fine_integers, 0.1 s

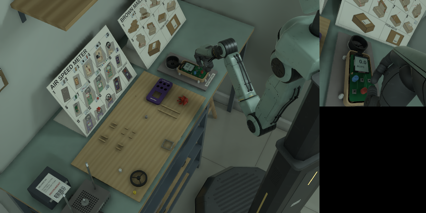R 548 11 842, -1 1 -100, 100 4 -1, 0, tips 23 42 129, 25 67 131, 8 53 80, -13 50 72. Base. Camera -490 780 2288, 52 -27 -81, -47 -88 -1
54848,1065,84226,-21628,-22599,-20,0,2253,4170,12928,2507,6723,13095,833,5299,8008,-1335,5023,7156,0,0,0

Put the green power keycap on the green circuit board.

55165,230,83544,-21794,-22559,39,26,2325,4548,12688,2558,6407,12925,833,5300,7998,-1330,4942,7223,3,-1,4
